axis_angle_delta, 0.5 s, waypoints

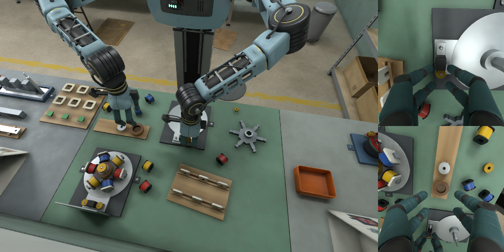R 508 -124 115, 0 0 -100, -98 -17 0, 48, tips 19 -32 131, 19 32 131, -19 32 131, -19 -32 131. L 522 95 43, 0 1 -100, -100 -1 0, 23, tips 19 18 131, 19 -21 132, -19 -17 131, -19 17 131. Base. Camera 839 146 647, -52 -9 -85, -19 98 0

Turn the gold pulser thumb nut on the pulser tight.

right position: 0.0 0.1 0.0; rotation: 0.99 -0.12 -0.01 0.1; gripper: 4.9; thumb: 0.0 0.0 0.0; index: 0.0 0.0 0.0; middle: 0.0 0.0 0.0; ring: 0.0 0.0 0.0
left position: -1.5 2.1 0.0; rotation: -0.68 -0.26 -0.69 0.3; gripper: 2.0; thumb: 0.0 0.0 0.0; index: 0.0 0.2 0.0; middle: 0.0 -0.1 0.0; ring: 0.0 0.1 0.0
base: 0.0 0.0 0.0
